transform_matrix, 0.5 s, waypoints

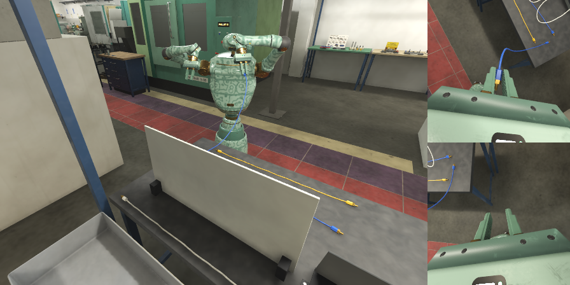R 400 -277 320, 52 -11 -84, -21 -98 0, 31. L 433 116 378, 45 22 -86, 43 -90 0, 15. Base. Camera 1856 189 701, -84 -17 -52, -19 98 -1
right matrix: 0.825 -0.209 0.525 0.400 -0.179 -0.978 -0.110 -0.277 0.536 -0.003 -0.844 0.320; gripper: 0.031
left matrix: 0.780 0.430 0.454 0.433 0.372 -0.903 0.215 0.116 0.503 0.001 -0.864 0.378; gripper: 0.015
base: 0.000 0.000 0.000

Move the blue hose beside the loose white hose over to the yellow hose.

right matrix: 0.827 -0.205 0.524 0.400 -0.175 -0.979 -0.107 -0.277 0.535 -0.003 -0.845 0.320
left matrix: 0.780 0.430 0.455 0.433 0.373 -0.903 0.214 0.116 0.503 0.002 -0.864 0.378; gripper: 0.000
base: 0.016 0.019 -0.015
